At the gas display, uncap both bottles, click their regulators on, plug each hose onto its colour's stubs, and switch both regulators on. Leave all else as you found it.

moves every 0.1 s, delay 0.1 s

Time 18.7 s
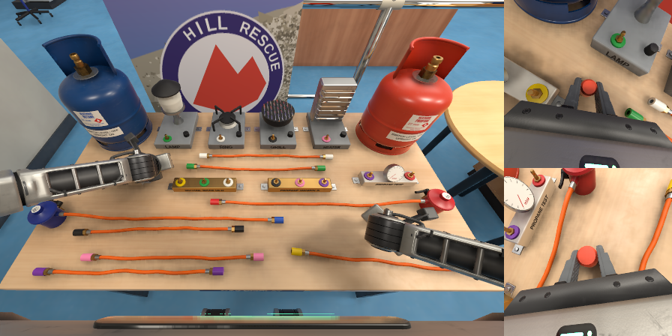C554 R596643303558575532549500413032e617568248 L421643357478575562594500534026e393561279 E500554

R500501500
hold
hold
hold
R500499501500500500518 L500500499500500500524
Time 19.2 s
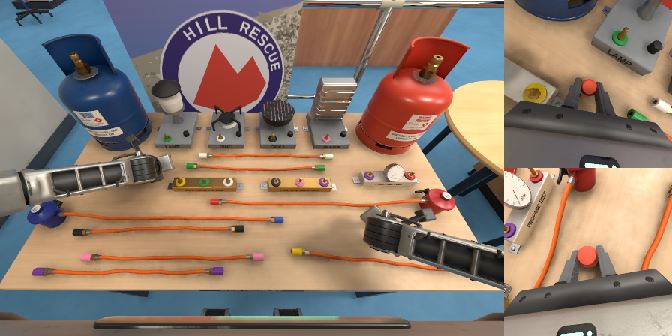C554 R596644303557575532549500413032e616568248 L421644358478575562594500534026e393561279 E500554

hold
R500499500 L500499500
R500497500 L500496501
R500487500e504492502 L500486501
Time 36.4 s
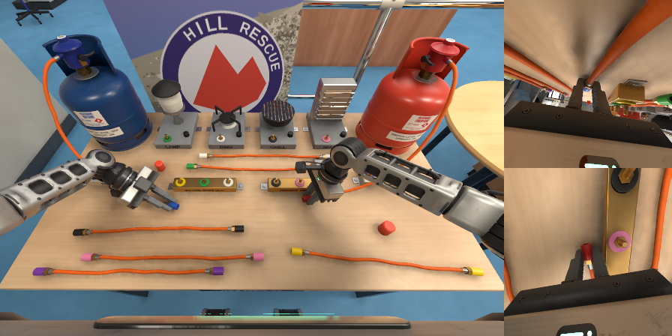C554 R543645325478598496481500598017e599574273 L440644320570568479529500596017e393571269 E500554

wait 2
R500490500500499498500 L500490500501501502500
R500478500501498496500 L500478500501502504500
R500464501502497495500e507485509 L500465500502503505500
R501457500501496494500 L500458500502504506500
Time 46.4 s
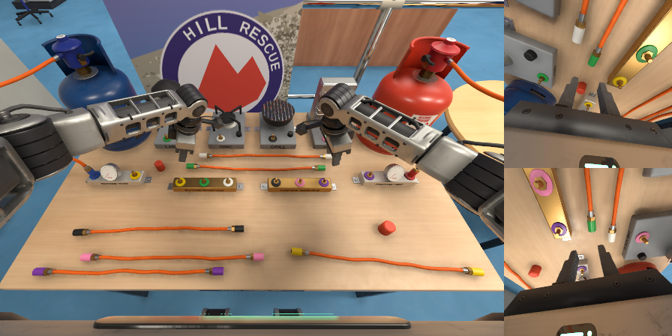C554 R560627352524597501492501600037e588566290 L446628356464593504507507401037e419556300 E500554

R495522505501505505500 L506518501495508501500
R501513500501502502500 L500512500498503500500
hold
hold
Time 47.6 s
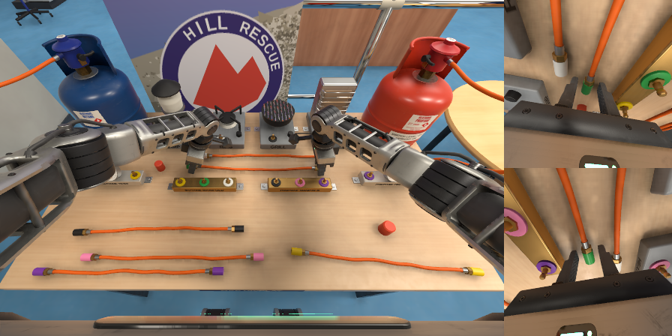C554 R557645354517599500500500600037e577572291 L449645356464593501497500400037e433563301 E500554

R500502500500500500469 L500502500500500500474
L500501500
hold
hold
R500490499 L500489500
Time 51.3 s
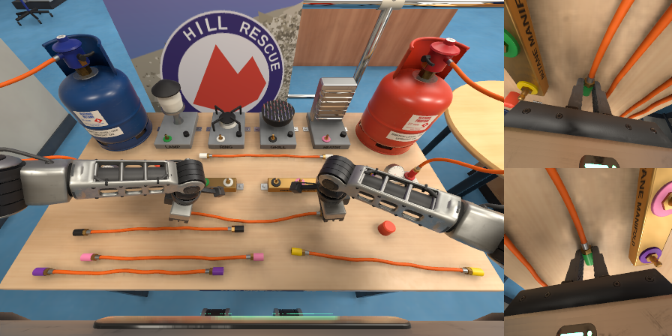C554 R553645313517599500499500600017e600576270 L446645314463593501498500400017e405563289 E500554

hold
R500499500 L500499500
hold
hold
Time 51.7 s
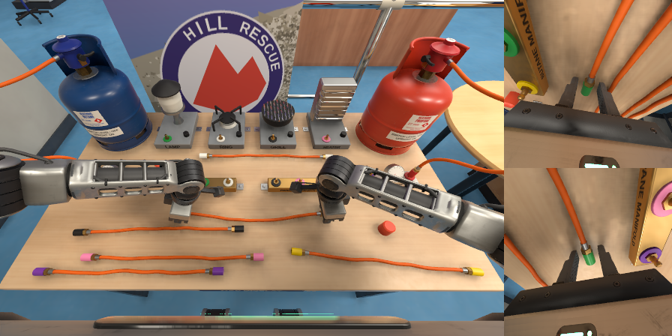C554 R553645313517599500498500600036e600576270 L446645313463593501498500400036e405563289 E500554

hold
R500497500 L500497500
R500488500 L500488501
R500477503500500499500 L500477503
R500468513500500496500 L502469514500500501500
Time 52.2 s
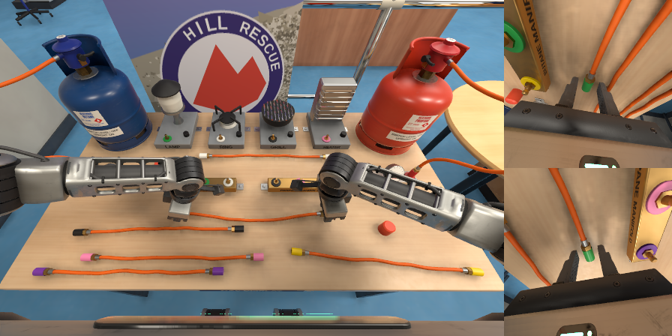C554 R554641313517599500499500600036e601575270 L446641314463593501498500400036e405562289 E500554

R500464524500500493500 L505466526500500502500
R501466535500500490500 L508468536500500503500
R505472542500500488500 L508471540500501504500
R509477545500499487500 L509474541500501504500
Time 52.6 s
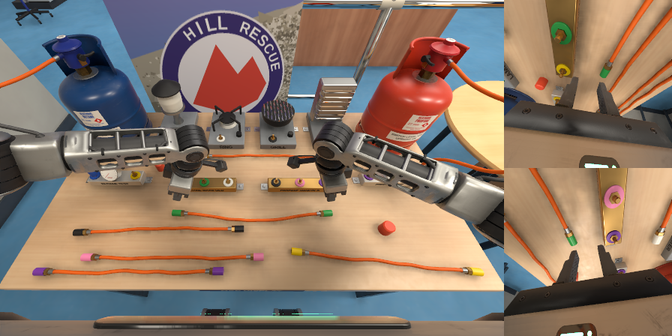C554 R554627325528596501499500600036e597572278 L448628326460592501497500400036e407557294 E500554

R511481547500498487500 L509475542500501503500
R513484548501497487500 L509476541500501503500
R514484548501497486500 L509475541500500504500
R515482546501498485500 L509475540501500504500
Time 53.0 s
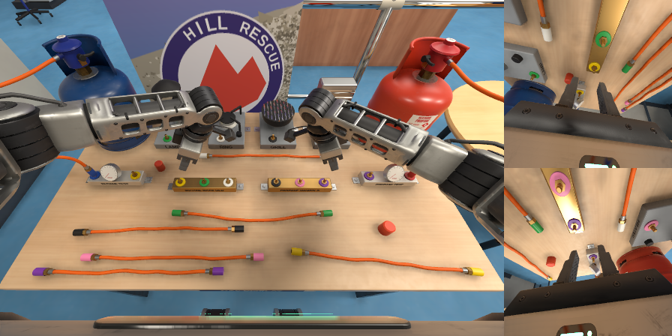C554 R559619345546589502496500600036e586566291 L452617343456590502496500400036e417552301 E500554

R515477543501500485500 L509474541501501503503
R513469537501501484500 L509474542501501502500
R511465530501502484500 L509475541501501502500
R508475520501503487500 L507485531501501502500
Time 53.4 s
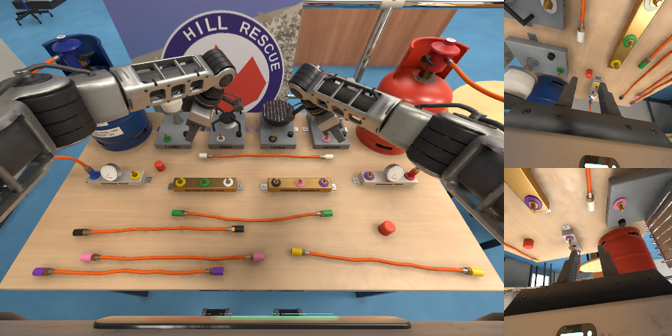C554 R565608362565576502496501600036e572557302 L456606361452588502496500400039e432546307 E500554

R505488511501502491500 L504495519
R502497505501500495500 L501501509500500501500
hold
hold
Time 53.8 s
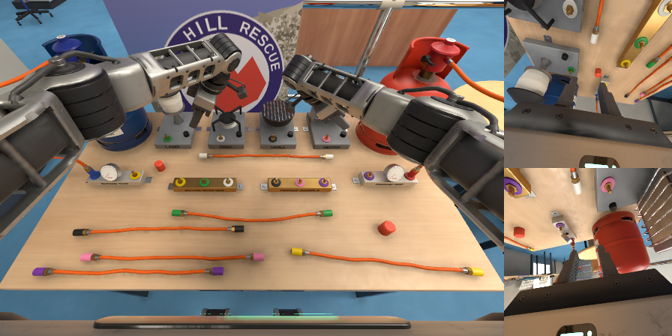C554 R567603366573568501499500600036e563553305 L458603368451587502495500400039e443543309 E500554

hold
hold
hold
L500501499
hold
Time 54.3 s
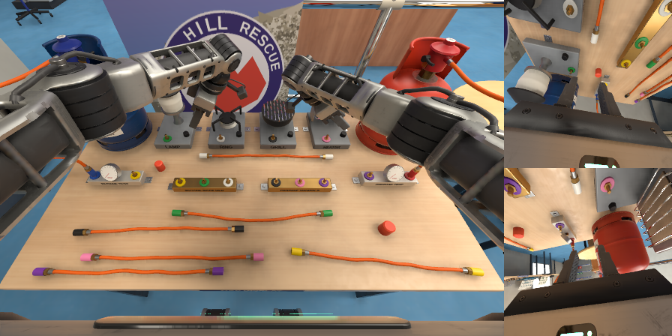C554 R567603366573568501499500600036e563553305 L458604368451587502495500400039e443543309 E500554

hold
hold
R500502500 L500502500
R500507500e499506501 L500507500e500505500
R499515500e500514501 L500514500e500512501
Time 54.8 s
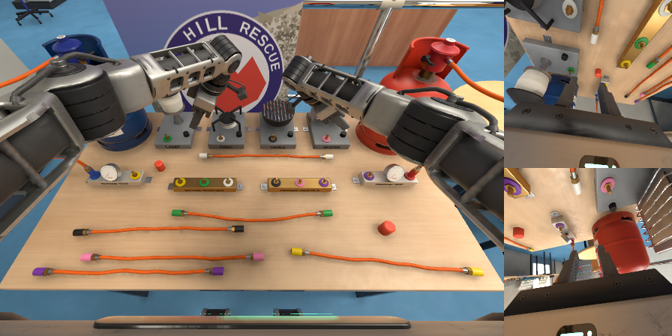C554 R567604366573568501499500600036e563553305 L457604368451587502495500400039e443543309 E500554

R499521500e500521500 L500521501e500520500
R500525500e498523500 L500525501e502524500
R500525500e498522500 L501525500e502523499
R500523500e499521500 L500522500e500521500
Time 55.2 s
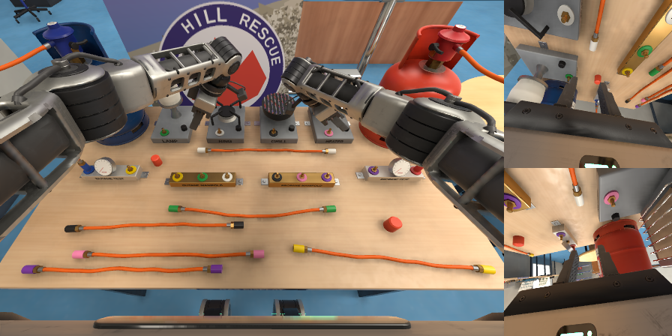C554 R567605366573568501499500600036e563552305 L457605368451587502495500400039e444542309 E500554

R500520500e500521500 L500520500e500520500
R500519500e500520500 L500519500e500520500
R500520500e500519500 L500520500e500520500
R500520500e500520500 L500520500e500520500
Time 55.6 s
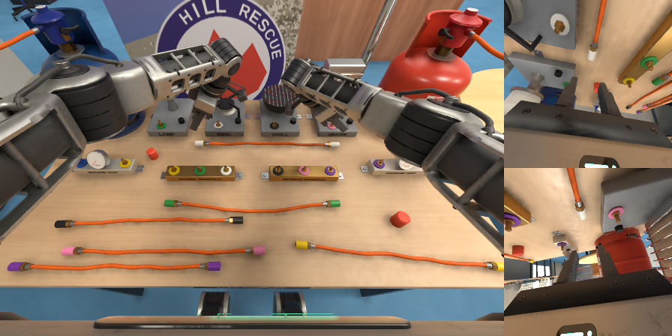C554 R567605366573568501499500600036e563553305 L457605368451587502495500400039e444543309 E500554

R500519500e500520500 L500520500e500519500
R500519500e500519500 L501519500e500519500
R500518500e501519501 L501517500e499519500
R500514500e503518501 L500513500e497517501
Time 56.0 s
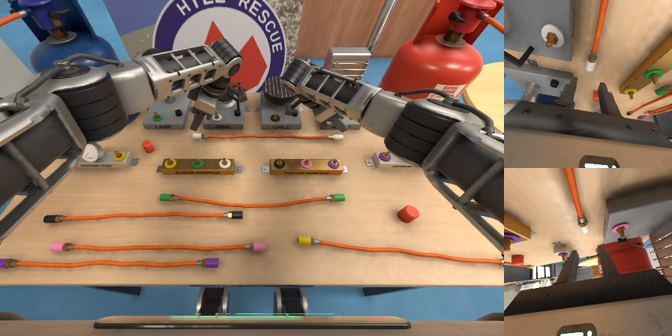C554 R567605366573568501499500600036e563553305 L458605368451587502495500400039e444543309 E500554

L499507500
R500501500
hold
hold
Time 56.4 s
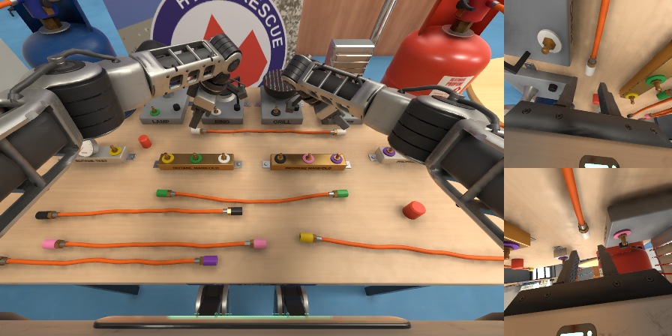C554 R567603366573568501499500600036e563553305 L457604368451587502495500400039e443543309 E500554

hold
R501512501500503500500 L500512500500498501500
R501523501500505500500 L501523500500497501500
R500526500500504500500 L501527500500497500500
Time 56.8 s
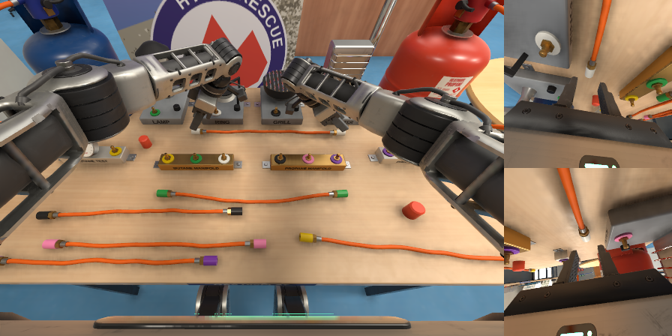C554 R567607366573568499502500600036e562553305 L457607368450587501497500400039e445543309 E500554

R500521500 L500521500
R500513500 L500514500
R500507500500500500490 L501507500500501500487
R500504500 L500503500
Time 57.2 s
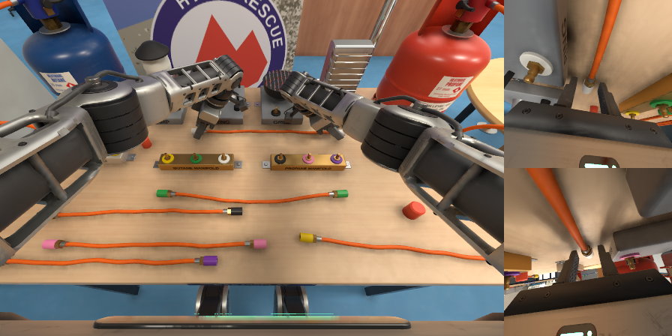C554 R567614366573568497504500600031e554556304 L458615368450587501499500400039e450548307 E500554

R500502500500500500474 L500502500500500500472
hold
L500501500
hold
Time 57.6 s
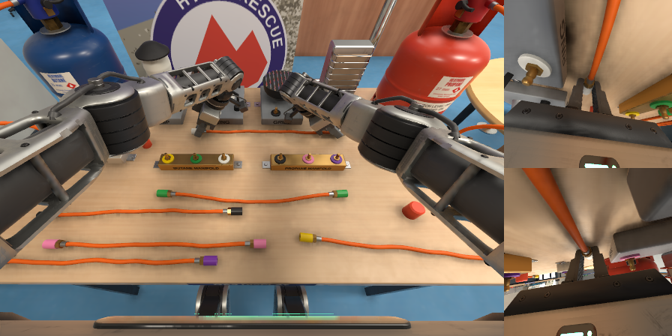C554 R567614366573568497504500600017e553556304 L458615368450587501499500400017e451548307 E500554

hold
R500501500
R500498500e503497500 L500497500e500496500
R500491500e503490500 L500491500e500489500
R500482500e502483500 L500482501e499482500
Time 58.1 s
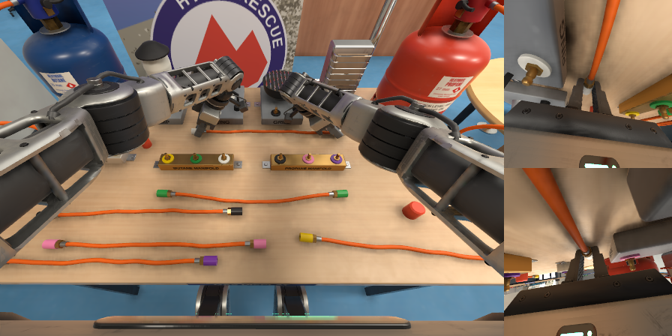C554 R567614366573568497504500600017e553556304 L458615368450587500499500400017e450548307 E500554

R500475500e504479500 L499475500e497479501
R500476500e504479500 L499475500e497478501
R500478500e502480500 L500479500e499480500
R500480500e501481500 L500481500e500481500
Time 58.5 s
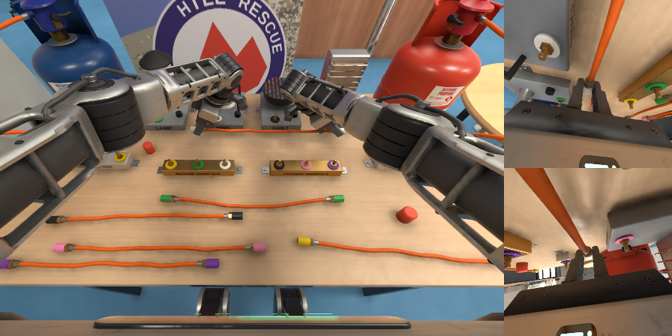C554 R567613366573568497504500600017e555554305 L458613368450587501499500400017e449546308 E500554

R501482500e500482500 L500482500e500482500
R500483500e499482499 L500483500e501482500
R500483500e499482499 L500483500e501482499
R500481500e501481500 L500481500e500481500
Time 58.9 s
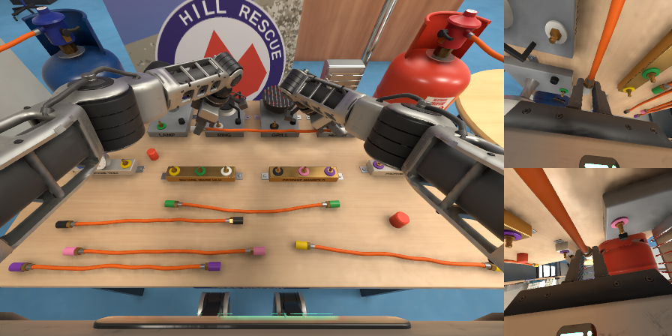C554 R567612366573568497504500600017e555555305 L458613368450587501499500400017e449547307 E500554

R500483500e500482500 L500482500e500482500
R500483500e500483499 L500483500e500483500
R500483500e500483499 L500483500e500483499
R500484500e499483499 L500484500e501483499
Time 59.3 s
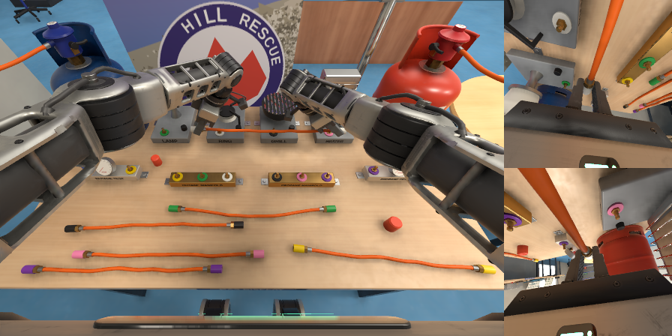C554 R567612366573568497504500600017e555555305 L458613368450587501499500400017e449547307 E500554

R500490500e495485499 L500489499e504486498
Re495492498 Le503493499
L500500500
hold
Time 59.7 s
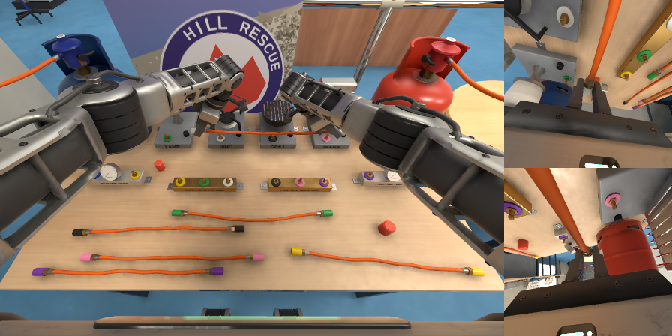C554 R567614366573568497504500600017e553556304 L458615368450587501499500400017e450548307 E500554

hold
hold
R500493500501502506500 L500494500500497495500
R497488498501505512500 L500488500501494488500
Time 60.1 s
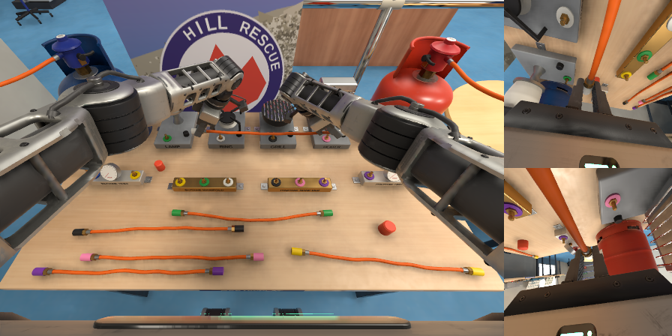C554 R567614366573569497504500600017e553556304 L458615368451587500499500400017e451548307 E500554

R484487493502509519500 L502486503502490481500
R466490488503511523500 L505489505502488476500
R454494484504512525500 L507494508503488474500
R449498481505512525500 L508498509504488475500
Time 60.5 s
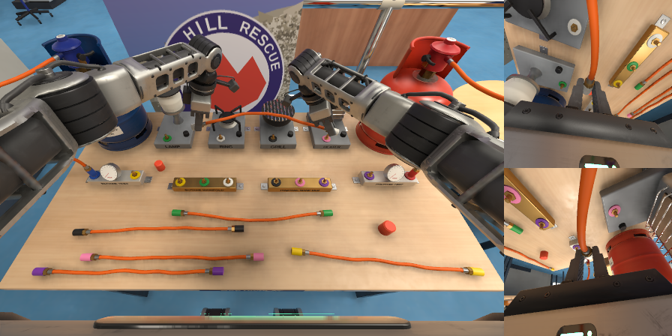C554 R557609363549587492517499598017e563555304 L459610369478598498514501401017e439545308 E500554

R446500480506512525500 L509499509505488475500
R446500480507512524500e511519488 L509499509507488476500
R446500480508512523500e510521486 L508499509508487476500
R447499481509512523500 L508499509509487477500
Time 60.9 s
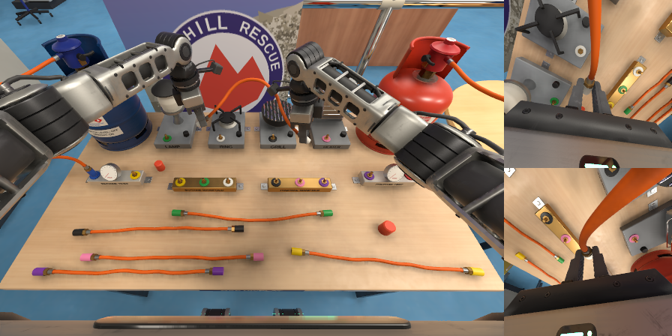C554 R532609353510599497537499593017e570564299 L463610374518598507535500406017e424550304 E500554

R447500481510512523500 L508499510510488477500
R447499481511511522500 L508498510511488478500
R448499481512511521500 L507498509512488479500
R449499482512511521500 L507499509513489480500e479519479
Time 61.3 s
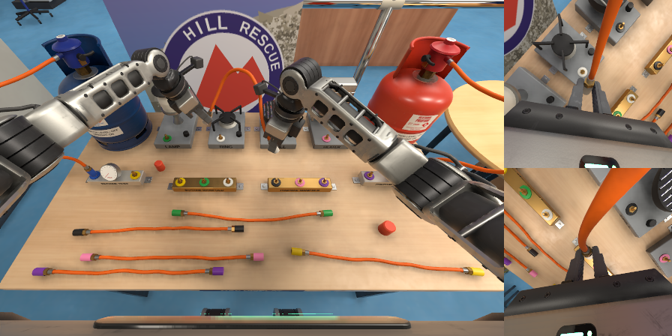C554 R512609346482598512551499586017e571573292 L466609377543587525549501413017e416556299 E500554

R451500482513511520500 L507499508513489480500
R453501483513510518500 L507499508513489482500
R457506485513509516500 L507505508513490484500
R462513488512508514500 L506513508512491486500
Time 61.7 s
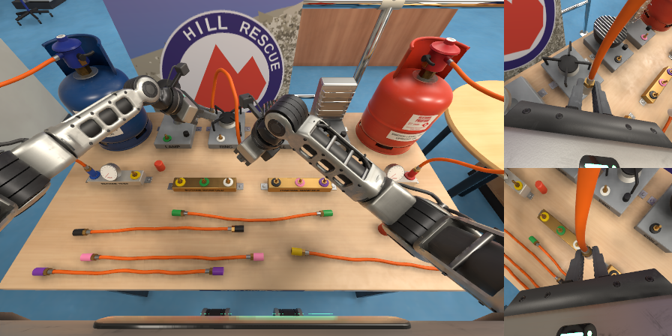C554 R491609339460585534564500577017e569585281 L469609381558566548563501422017e409565290 E500554

R474523493509506510500 L505523506509493490500
R486529497505503506500 L504528505506496494500
R494531500503502503500 L504530504503498497500
R497528501 L503527503501499498500
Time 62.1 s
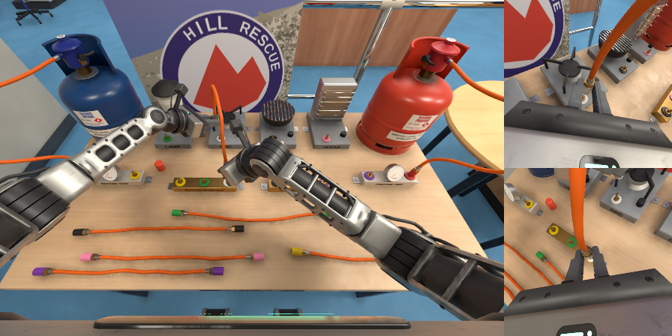C554 R481621337453575547570500571017e565593269 L471620384562551560569500428017e414576284 E500554

R499522501501501501500 L502521502501499499500
R500514501501500501500 L501515501
R500508500
L500502500
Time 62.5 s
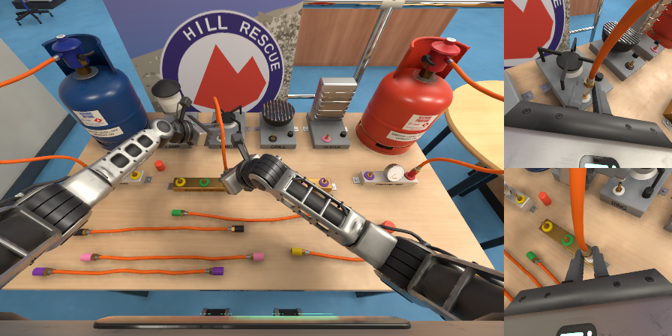C554 R481628337452573548571500571017e565594267 L472627384562550561570500429017e419579284 E500554

hold
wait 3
R500499500 L500499500
R500498500
L500499500
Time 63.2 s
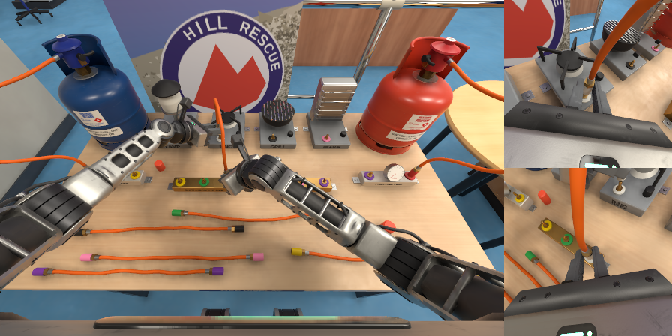C554 R481628337452573548571500571017e565594267 L472627384562550561570500429017e419579284 E500554

hold
hold
hold
R500503501 L500502499
R499505502 L500505499
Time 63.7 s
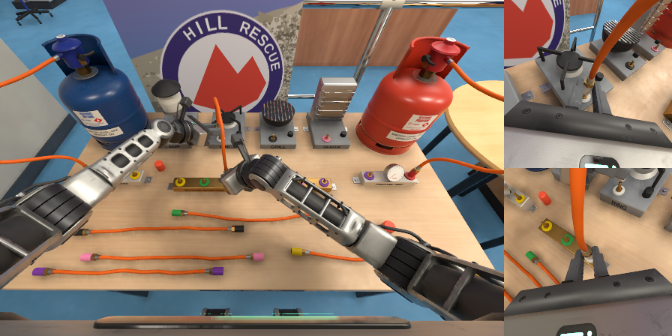C554 R481628337452573548571500571017e565594267 L472627384562550561570500429017e419579284 E500554

R499507501 L500507499
R500507501 L500508500
R500507500 L501508500
R500507501 L501507501
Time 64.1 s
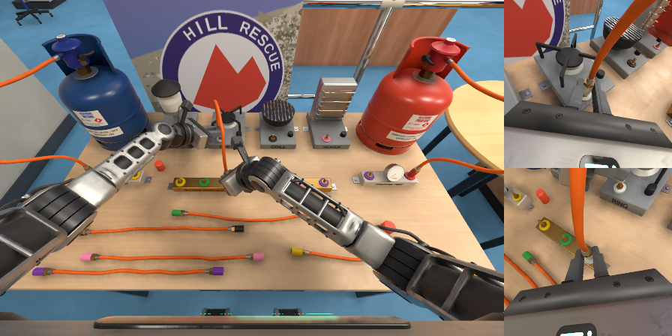C554 R481631337452573548570500571017e564595267 L472630384562550561570500429017e422580284 E500554

R500505501 L501505500
R500504501
hold
hold
R501510500 L500511499
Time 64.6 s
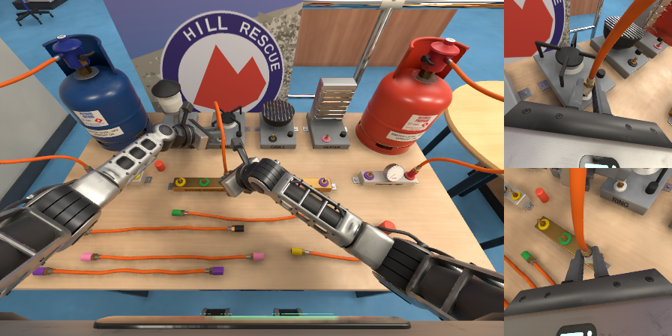C554 R480631338452573548570500571017e564595267 L472630385562550561570501429017e422580285 E500554

R501517499 L500519497
R502522499 L499526495
R503525498 L499529494
R503525498 L500530493
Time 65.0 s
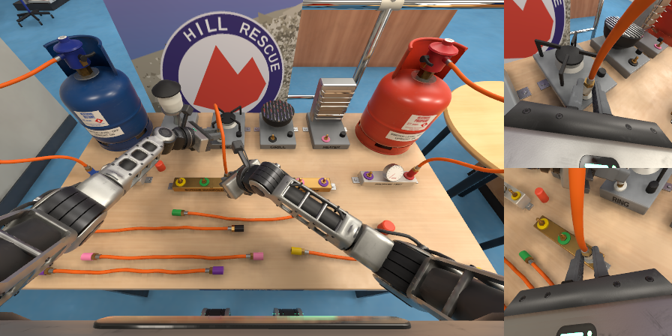C554 R480633339451571550570499571017e564595267 L472632385562547563570501429017e425581285 E500554

R503520498 L500528494
R502513499 L500518497
R500506500 L500506500
R500504501 L500504500
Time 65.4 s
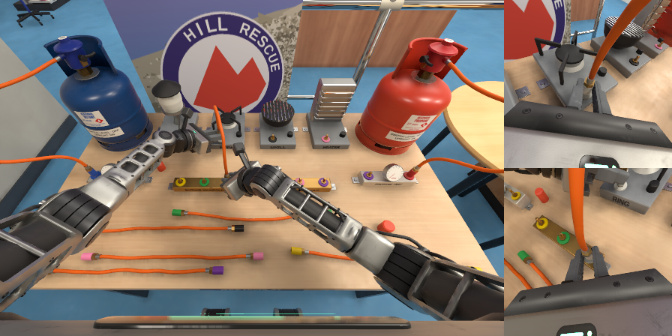C554 R480634338450571550570499571017e564595266 L472633385562546563571501429017e426582285 E500554

L500503500
hold
hold
R500501500 L500502500
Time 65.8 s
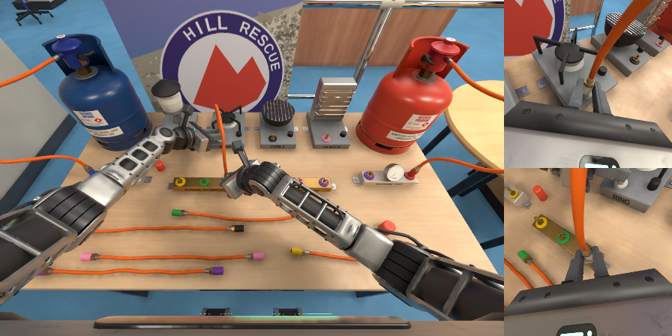C554 R480633338451573549571500571017e564595266 L472633384562549561570501429017e424581284 E500554

R500499500 L500502500498499501500
R500498500
hold
hold
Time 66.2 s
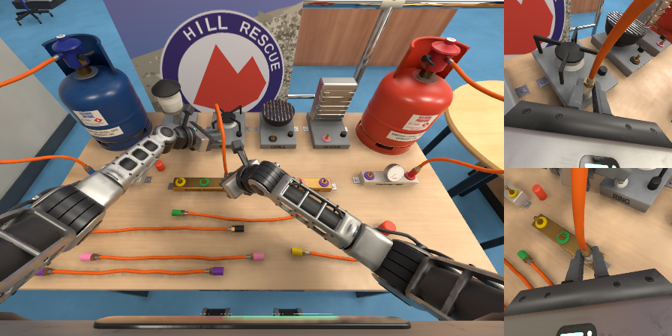C554 R481633337452573548571500571017e564595266 L472633384561550561571500429017e424581284 E500554

R500499500500500500514 L500503500500500500514
R500500500 L500504500
R501500500 L500504499
R502501499 L498499499
R504500496 L492492494e481497494
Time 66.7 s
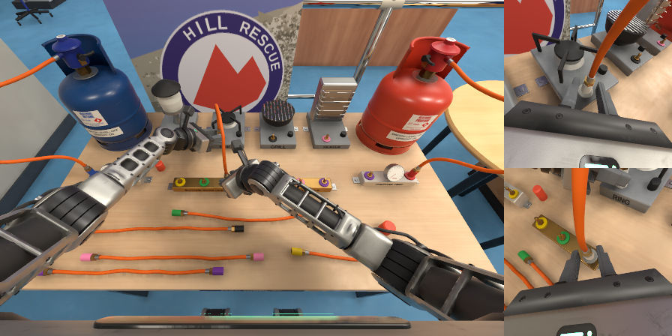C554 R481633338452573548571500571031e564595266 L472634384561550561570500429031e425581284 E500554

R506499493 L487483488
R509498490 L481474481
R511497489 L478468477
R513496488 L476465474
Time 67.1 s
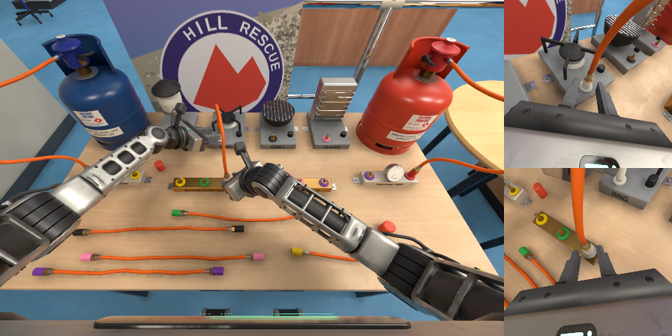C554 R484632334452573548571500571031e568596263 L466625378561551561571500429031e407578277 E500554

R513496487 L475464473499501500500
R513495485499499498500 L472465472498502501500
R512492483497498496500 L470467471497502503500
R511486479493497493500 L467474468493504507500
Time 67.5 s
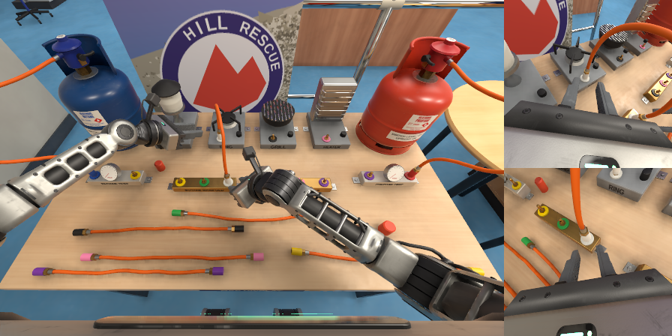C554 R489631329453574547570499571031e572596260 L456612368561552560570500429031e394571270 E500554

R511482476490495490503 L464482465490506511500
R507477474487493486500 L463493466487509515500
R505474473485491482500 L464505467484510518503
R504471472484490479500 L464511468483511521500
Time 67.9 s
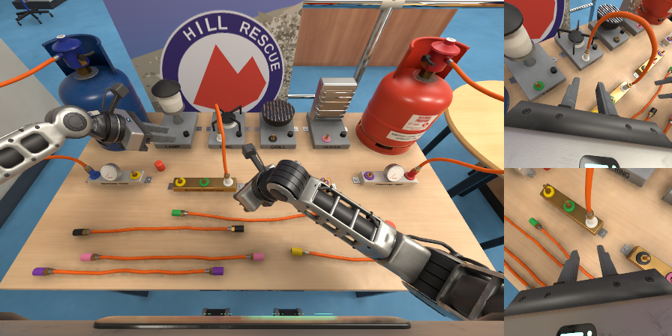C554 R493622318463588531564500577034e572593268 L439605352554571544563500422031e380556262 E500554

R504470471484490478500e471485537 L463513467483511523500
R503471471485491478500e470481537 L464512468485511523500
R502473474486491479503e478468545 L465512469486511523500
R501479477488490480500e486455550 L465513469487511524500
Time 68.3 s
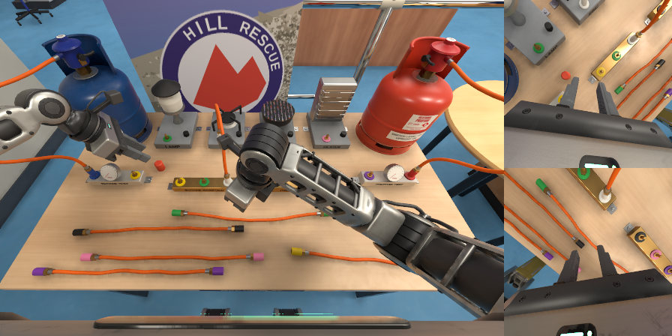C554 R495610306490599507552500585034e562584284 L424610338532593519550500413034e378551262 E500554

R500488480490489480500e485451546 L464513468487511525500
R497500484491488482500e480460533 L462513466488512526500
R493510489493487484500e475470521 L461514465489512527503
R492519494495486486500e473476514 L462514465490512528500
